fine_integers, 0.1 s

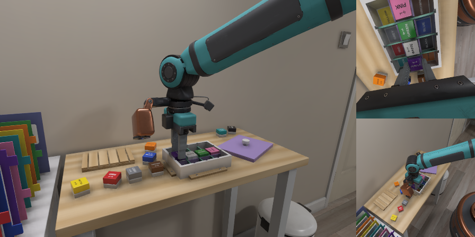R 673 202 47, 0 0 -100, -99 15 0, 32. Camera 234 505 294, 80 -54 -27, -56 -83 1
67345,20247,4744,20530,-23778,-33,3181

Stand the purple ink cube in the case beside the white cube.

67305,20220,3836,20535,-23785,-29,2371
